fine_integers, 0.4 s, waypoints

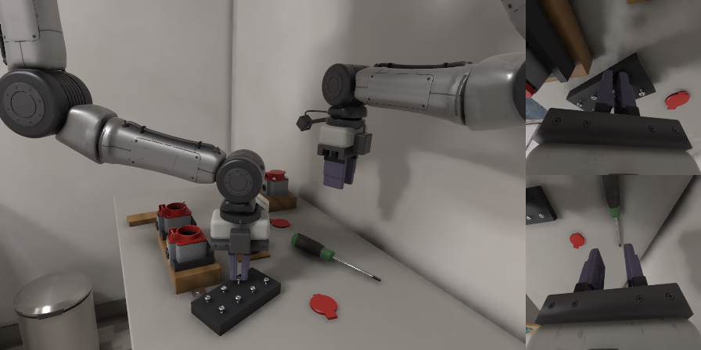R 260 -222 184, 0 0 -100, 94 -34 0, 30. L 111 -82 40, 0 0 -100, 38 -93 0, 7. Base. Camera -353 -271 372, 91 30 -30, 33 -94 4
26050,-22188,18403,25720,18007,-18,3029,11062,-8164,4038,-30798,-6007,18,740,0,0,0

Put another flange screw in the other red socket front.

26057,-22164,18403,25720,18007,-19,3029,11957,-6026,9601,-31038,-4729,5,0,-7,-21,1
